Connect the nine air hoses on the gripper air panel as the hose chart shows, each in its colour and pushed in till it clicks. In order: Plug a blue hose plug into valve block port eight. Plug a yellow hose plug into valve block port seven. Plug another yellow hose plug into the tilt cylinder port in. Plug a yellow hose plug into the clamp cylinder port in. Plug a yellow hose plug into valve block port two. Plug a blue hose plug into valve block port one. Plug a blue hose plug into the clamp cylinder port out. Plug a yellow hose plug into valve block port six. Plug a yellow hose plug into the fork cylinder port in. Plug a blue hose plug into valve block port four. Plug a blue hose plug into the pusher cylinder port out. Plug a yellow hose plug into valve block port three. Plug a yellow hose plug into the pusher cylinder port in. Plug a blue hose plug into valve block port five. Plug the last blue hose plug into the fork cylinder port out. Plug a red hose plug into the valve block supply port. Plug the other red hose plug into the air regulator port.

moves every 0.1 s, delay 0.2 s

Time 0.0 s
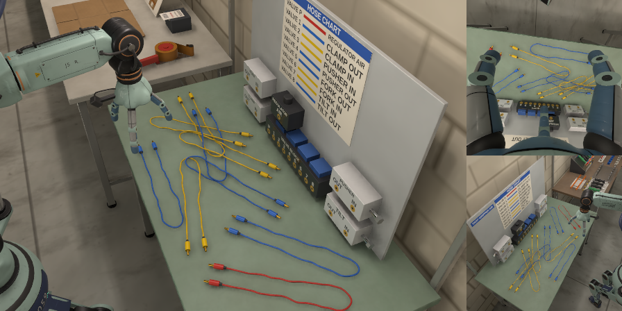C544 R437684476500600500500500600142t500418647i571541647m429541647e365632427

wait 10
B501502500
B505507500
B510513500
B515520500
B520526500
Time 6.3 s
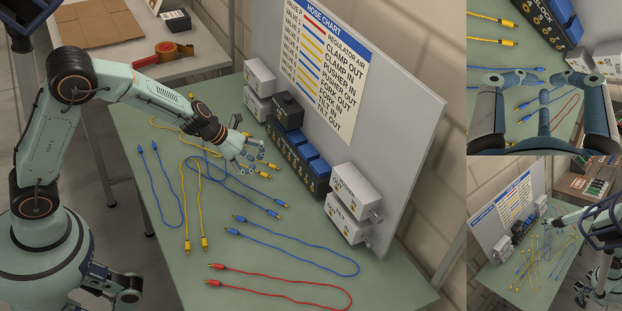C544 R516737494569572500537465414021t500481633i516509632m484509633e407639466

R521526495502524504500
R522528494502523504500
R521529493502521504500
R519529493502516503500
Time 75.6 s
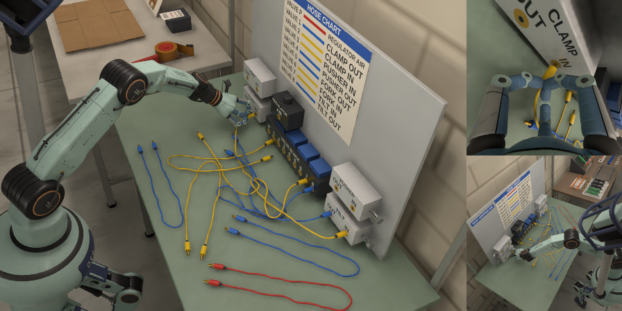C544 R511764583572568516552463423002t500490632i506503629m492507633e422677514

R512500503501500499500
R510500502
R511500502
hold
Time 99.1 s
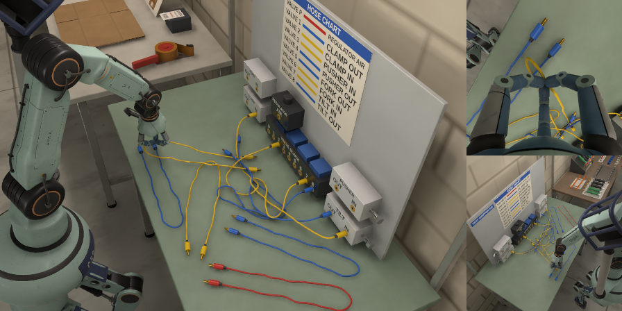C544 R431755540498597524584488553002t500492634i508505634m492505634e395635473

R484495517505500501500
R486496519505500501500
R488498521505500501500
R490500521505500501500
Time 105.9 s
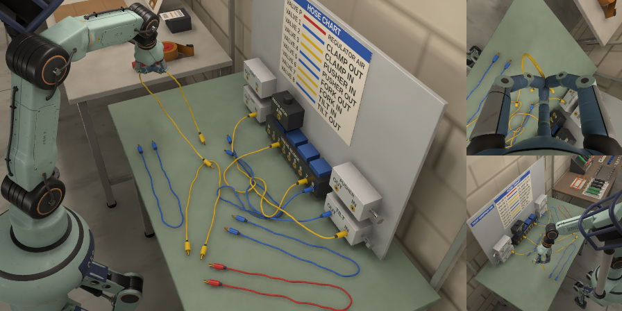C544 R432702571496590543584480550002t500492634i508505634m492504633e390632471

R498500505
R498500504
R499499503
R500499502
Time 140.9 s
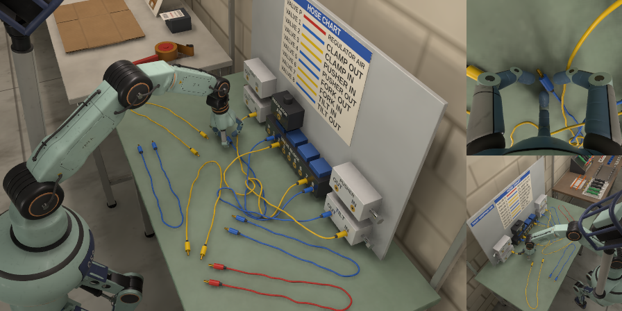C544 R493772561516598508582491443033t500475633i521512632m479512633e428671502

R500506500
R500500500
hold
hold
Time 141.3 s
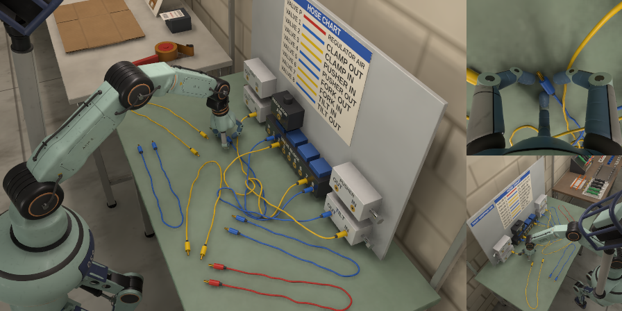C544 R493774561516598508582491443032t500476632i521512633m479512632e428672503

hold
hold
hold
R499501500t500506500i496498500m504498500
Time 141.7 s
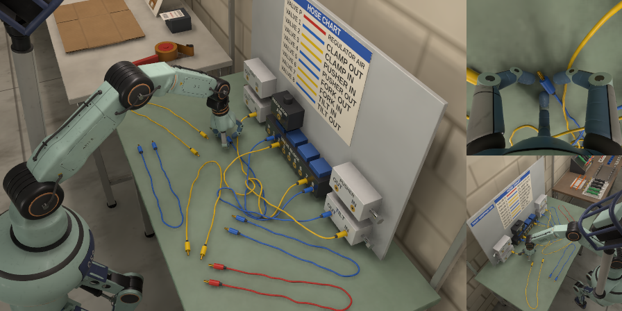C544 R493773561516598508582491443033t500476633i521512632m479512633e428671502

R499502500
R500502500i496498500m504498500
Rt500503500i496498500m504498500
Rt500502500i496498500m504498500
Rt500503500i496498500m504498500
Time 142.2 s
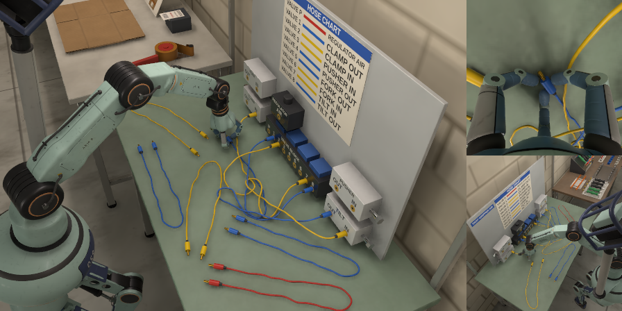C544 R493774561516598508582491443023t500481632i518510633m483510632e428671502

Rt500503501i499500500m500500501
Rt500503500m499501500
Rt500499500i498499499m501500500
Rt500501499i494497497m504497498
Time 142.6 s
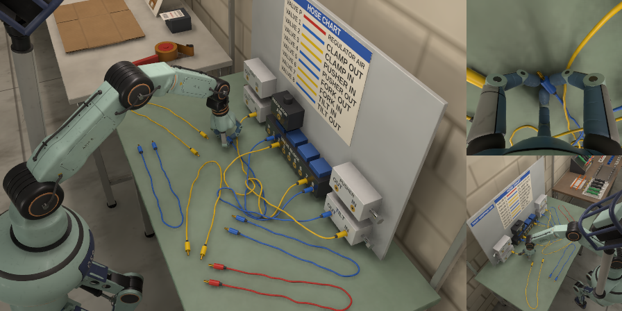C544 R493774561516598508582491443018t500484632i516509633m485508632e428671502

Rt500501499m505497498
hold
hold
Rt500502499i494497497m504499498
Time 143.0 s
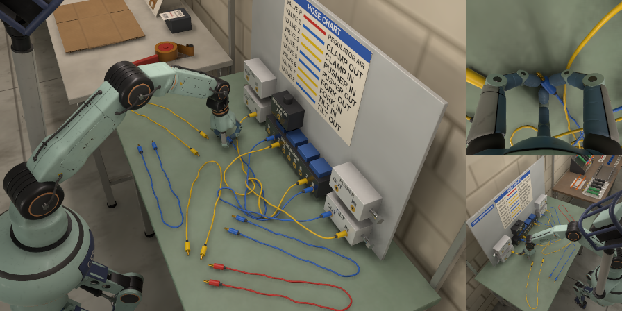C544 R493774561516598508582491443016t500485632i515509633m486507632e428671503

R500500500t500505497i491495494m507497495
R498498503500501500500t500507496i488493492m510495494
R496496508500502500500
R494495514500503500500
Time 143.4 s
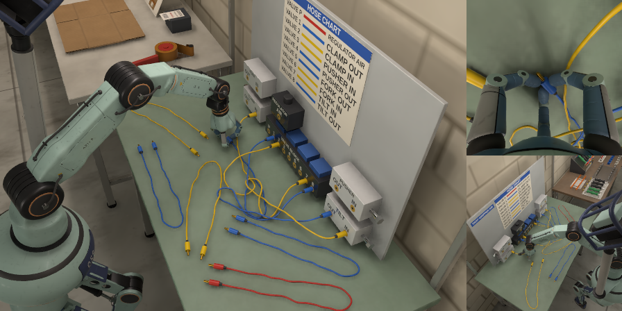C544 R493774561516598508581491443014t500486631i515508632m487506631e428671503

R491496520500505500500t500506497i488492493m509498495
R489497526500506500500
R486498529500507500500
R485499532500508500500i488492492
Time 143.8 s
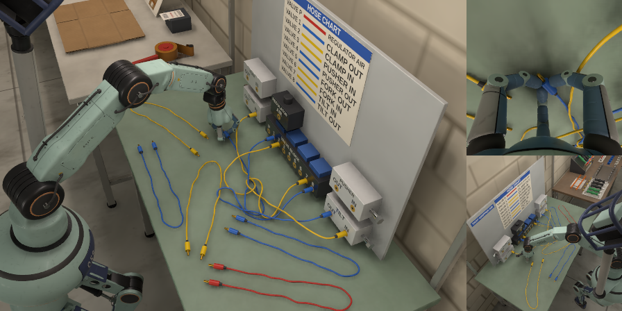C544 R490772568516598507578492438011t500487631i514509632m489503631e426672505

R484499535500508499500t500504498i490493494m507500496
R484500535500508499500
R484501535501508500500
R484501534501508500500i490492493
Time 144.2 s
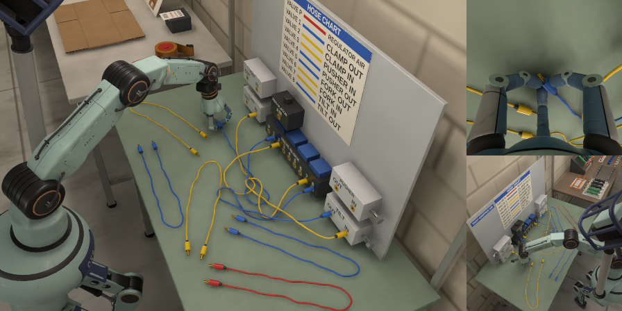C544 R483771582517598504570491429011t500488631i514510633m489502631e423678514

R486502531500507500500
R488503526500506500500
R489504522500506500500
R492504516
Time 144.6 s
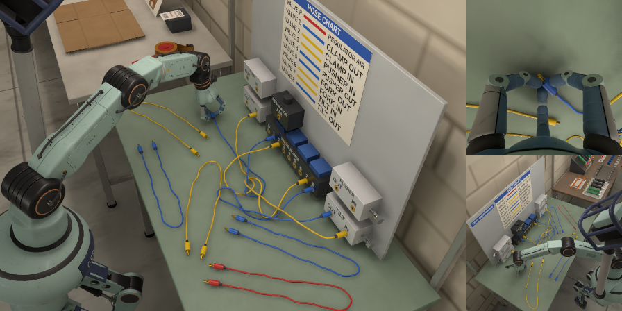C544 R476772596517598503562491422011t500488631i514510633m489502631e420687523

R495504511500502500500t500503498i492494495m506500497
Rt500501499i497498498m502500499
Rt500499500i501500500m499501500
Rt500497500i503501500m497502500
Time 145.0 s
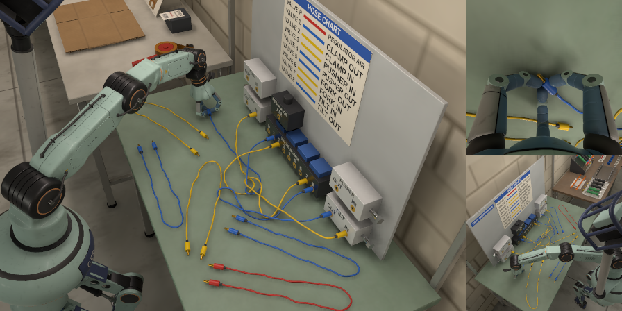C544 R473773602517598502558491419011t500488631i514510633m489503631e417696528

Rt500495500i504502500m495503500
Rt500490501i507503499m492507501
hold
Rt500495501i502500499m496505501
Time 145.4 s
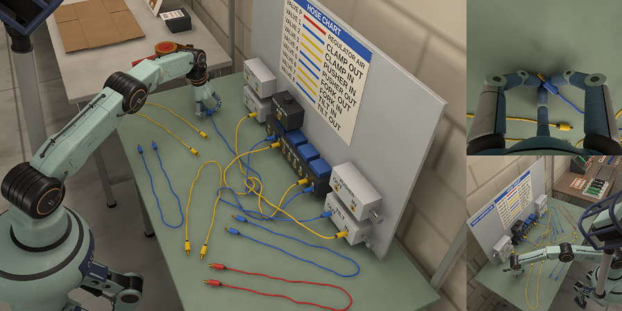C544 R473774602517598502557491419019t500484631i517511633m486504631e417696528

Ri499499500m498503501
hold
hold
hold
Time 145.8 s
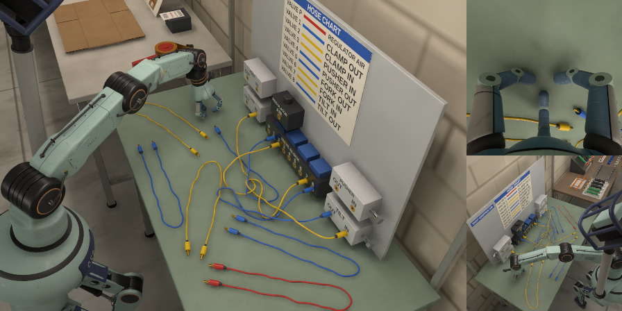C544 R473774602517598502557491419030t500477632i521512632m480510632e417696528

hold
hold
Rt500500501
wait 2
R500499501
R500496501t500499500
R500491500
R501485499t500504499i497498500m503499500
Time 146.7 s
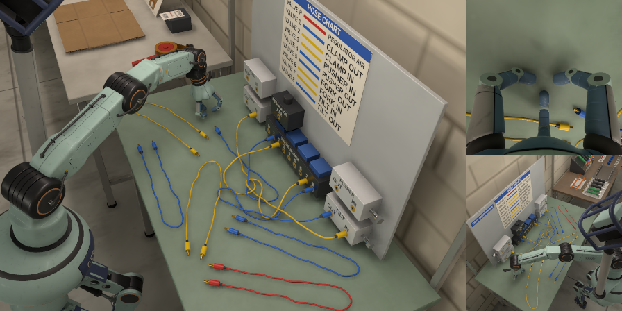C544 R473773602517598502557492419030t500477633i520512633m480511632e417696528

R504477497501497499500t500503499i497498499m503499499
R507471494502493499500t500504500i497498500m503499500
R513471491503486498500t500502499i497498498m503498498
R519476489505480497500t500501500i499499500m501499500
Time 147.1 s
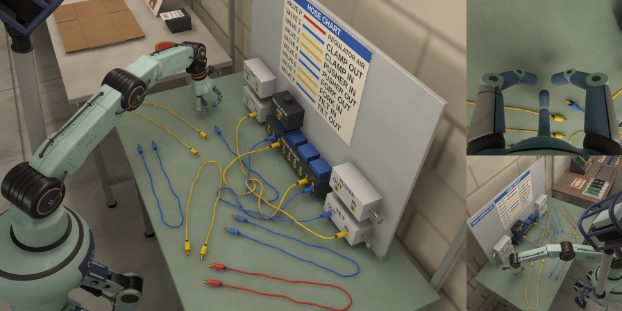C544 R475765602518598504560492420025t500480632i518510632m482510632e417693527

R519483489506476497500t500502498i496498498m504498498
R518487489506475496500t500499501i501500501m499501501
R515490489506475496500t500502499i497498499m503498499
R513491489506475496500t500499501i502501501m498501501
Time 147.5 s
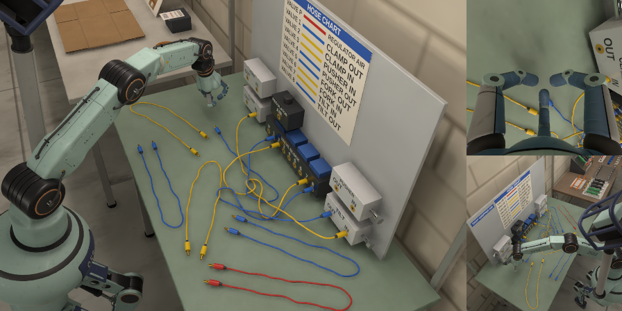C544 R482756597519597517581494442020t500482631i515509631m485509631e419680519

R511493489507475497500i501501501m499501501
R508495488506476497500t500499501
R507497488506476496500
R505498487506476496500
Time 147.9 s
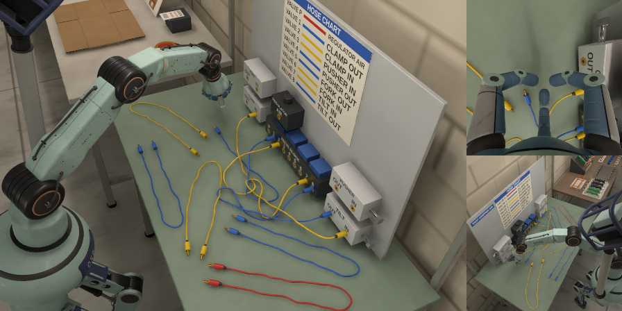C544 R487752593516593532596492475021t500481632i516509632m484509632e422672510

R503499486506476497500
R502500485506476497500
R500502483506476497500
R499503482506476497500
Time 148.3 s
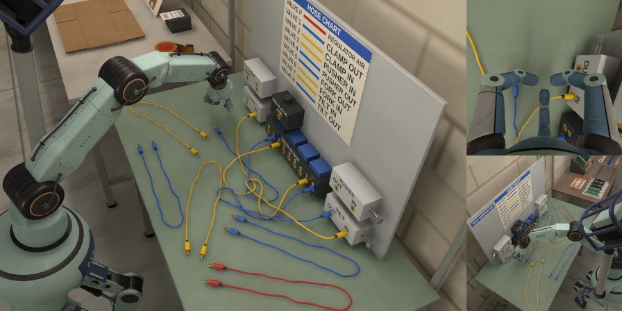C544 R489751589509590543599488505022t500481632i516509632m484510632e425668503

R498504481506476497500
R497506479505476496500
R497510477506476496500
R496514476506476497500
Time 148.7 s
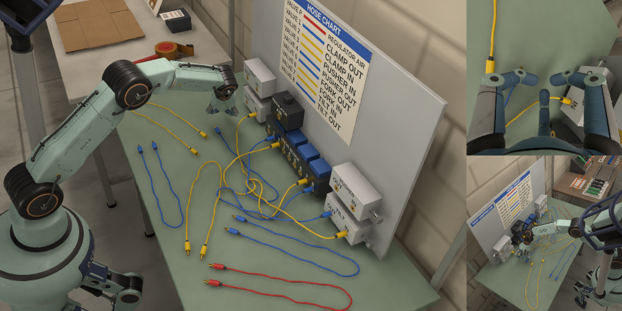C544 R488752581496585552591481538022t500481632i516509632m484510632e429667497

R496520480505480498500
R496523485503484498500
R497523492501491499500
R498520498
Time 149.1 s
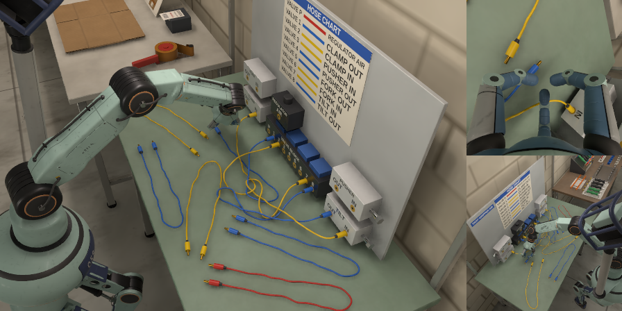C544 R486759571481581556571472565022t500481632i516509632m484510632e433669492

R499514502
R499508502500500500500
R500503501
hold
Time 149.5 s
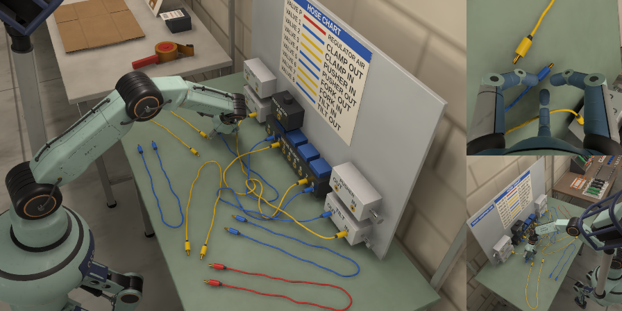C544 R485767570479581555567471569022t500481632i516509632m484510632e436674493

hold
hold
R499502500500497499500
R499505499500494499500
R500506500
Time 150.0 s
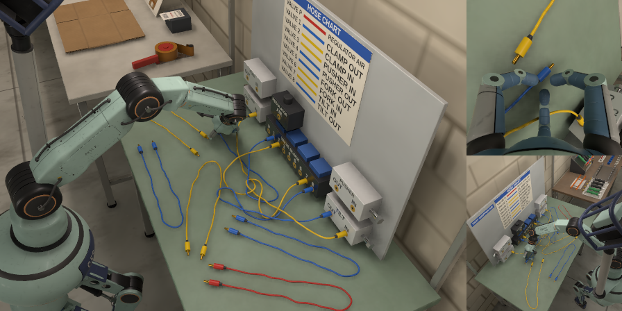C544 R485767570479581555566471569022t500481632i516509632m484510632e436674493

R500505502
R499505502
R499505501
R500506500
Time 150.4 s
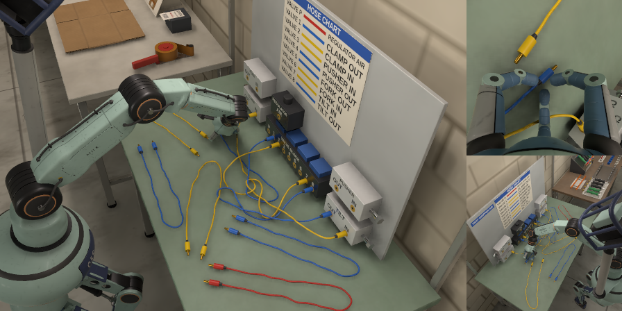C544 R485770570477581554563470572022t500481632i516509632m484510632e437676494

R500506500
R500506500
R500506500
R500500500
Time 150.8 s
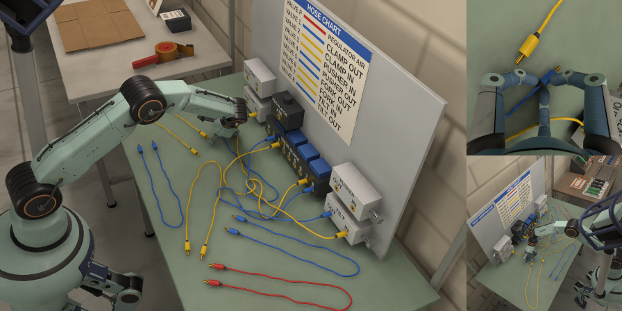C544 R485772571477581554563470572022t500481632i516509632m484510632e437678495

hold
Rt500499501m499499500
hold
hold
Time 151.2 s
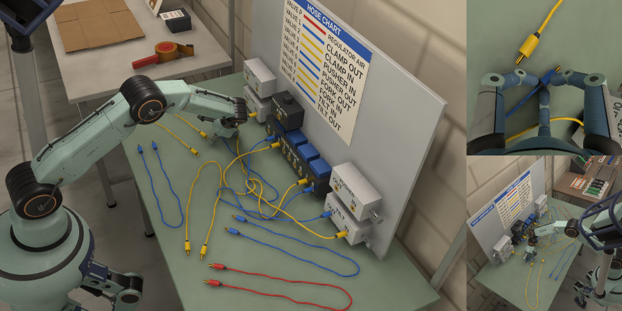C544 R485772570477581554563471572022t500481633i516509632m484510632e437677495

hold
R500501500t500505500i496498500m504498500
R500502500
Rt500505500i496497500
Rt500504500i500499500m504497500
R500502500t500504500m504497500
Rt500504500
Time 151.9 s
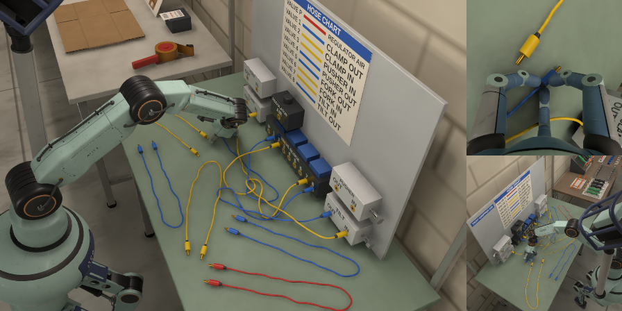C544 R485772570477581554563470572015t500485633i514508633m486508632e437678495

Rt500499500m504497500
Rt500502499i497499499m502498499
Rt500504497i494497497m505497497
hold
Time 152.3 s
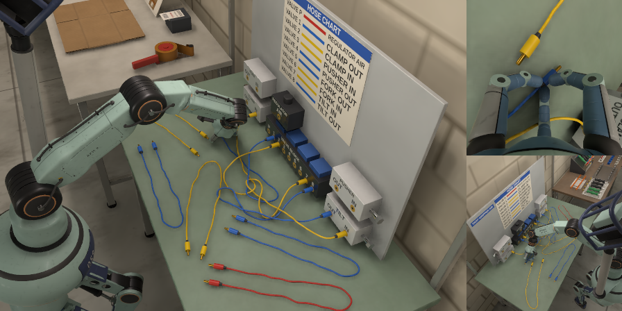C544 R485772570477581554563470572012t500488634i515508633m490506633e437678494

hold
hold
R500502501
hold
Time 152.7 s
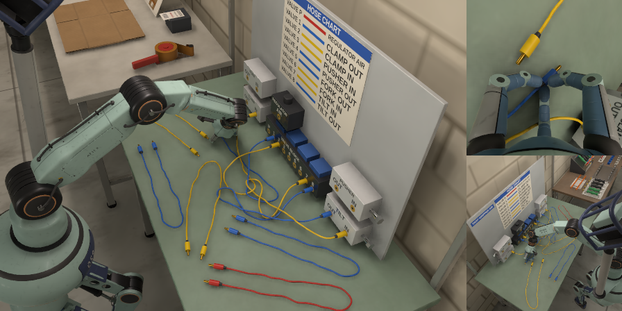C544 R485772570477581554563470572010t500488633i513507631m490506633e437678494

Rm504497496
hold
hold
R500501501
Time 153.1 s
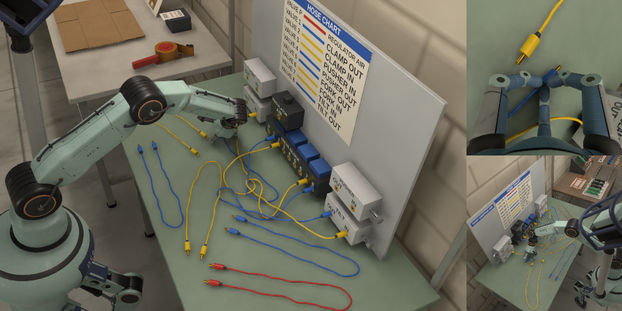C544 R485772570477581554563470572009t500488633i512507631m490506633e437678494

R500500501501499500500
R500497501503499502500
R500495500507500503500
R500492499511500505500t500504497i497498499m505497497
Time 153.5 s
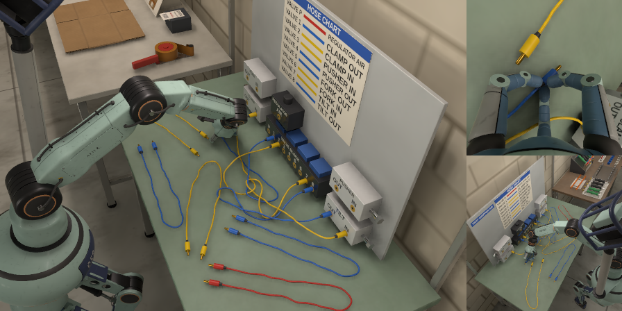C544 R485772570476581554562470572008t500488633i511507631m490506632e437678494

R500490499513500506500t500505497i497498499m506496496
R501491501509501503500
R500492503i496498498m507495495
R500491506501504500500i498499499m505496496
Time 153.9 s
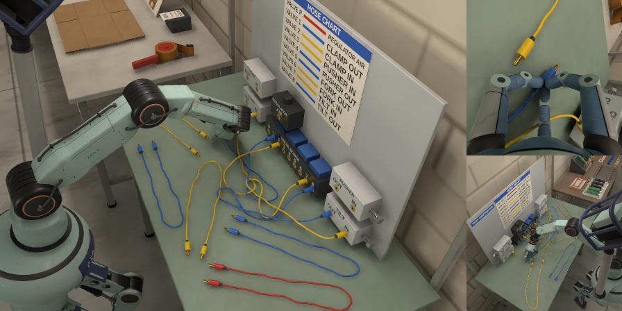C544 R485769570471570565565464568006t500489632i510505630m491506632e440679491

R500492509501507500500t500505497i498499499m506495495
R501494512501510499500m507494495
R502494514501513499500
R502495514501514499500t500505497
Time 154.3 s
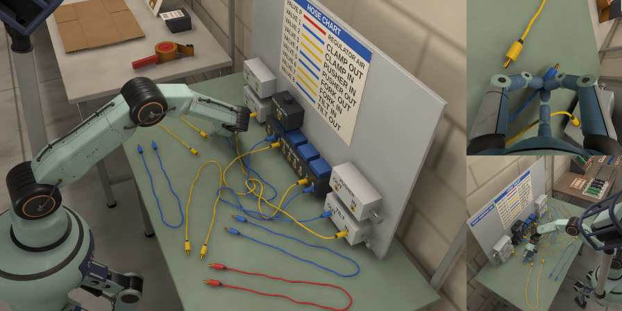C544 R485765573475568569569462562003t500490632i507504629m492507632e438676491

R502495514500514499500
R502496514500515500500
R502497512500515500500t500506496i498499499m507494494
R502497511500514500500t500506497m507494495
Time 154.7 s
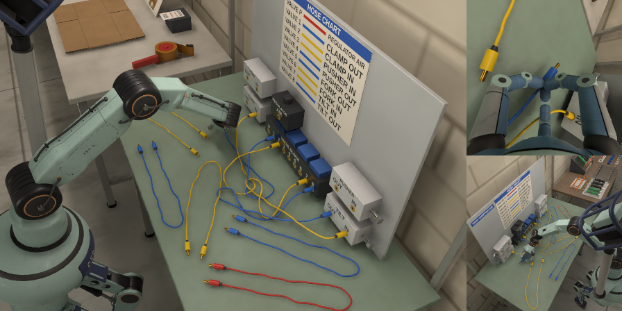C544 R486763579490567573579461547003t500490632i506504629m492507633e434671492

R502497511500514500500
R502497511499515500500
R502498510499515499500
R502499509500514499500
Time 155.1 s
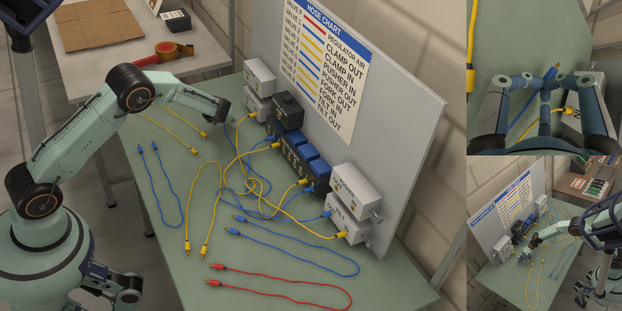C544 R488761585505567574588461529002t500491633i506504629m492507633e430667494

R502498509500514500500
R502498508499515500500
R502498507499515500500
R501499507499514500500t500506496i497498499m508493494
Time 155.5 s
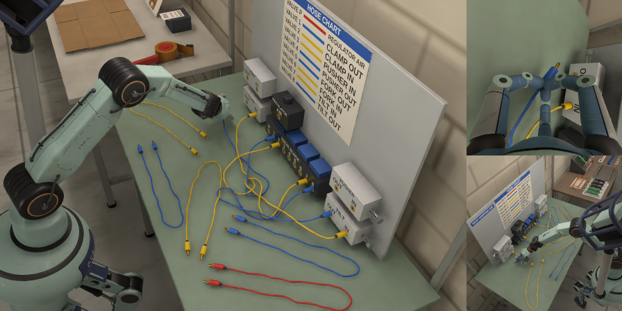C544 R489761589521568570592461509002t500491633i506504629m492507633e426665497

R501499507499514500500i498498499m507493494
R501499506499515500500i497498499m508493494
R501499505499515500500
R501500504499514500500
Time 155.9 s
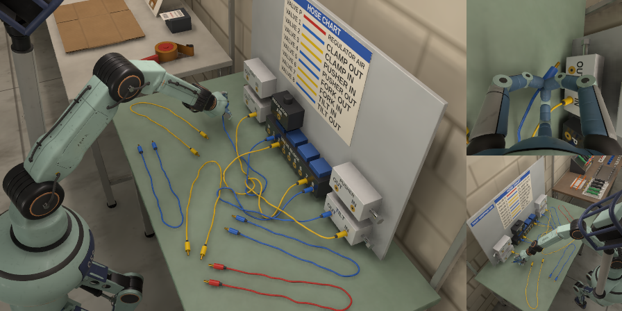C544 R490760592536569563592462490002t500491633i506504629m492507633e423663500

R501500504499514500500
R500499504499513500500
R500499504499513500500
R500500504500513500500
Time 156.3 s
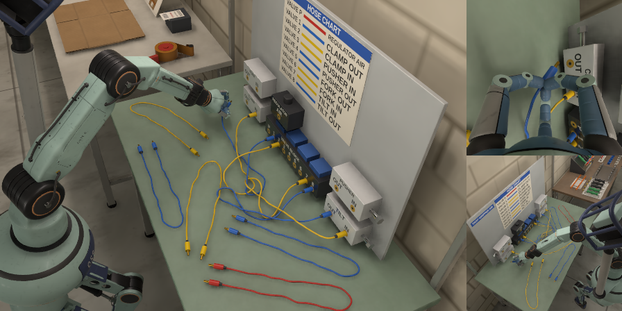C544 R491760593547570555588462473002t500491633i506504630m492507634e419664504

R500501503500513499500
R499501503499514499500
R500501504499514500500t500507496i496498498m509492493
R501501505500513500500i497498498m508492493
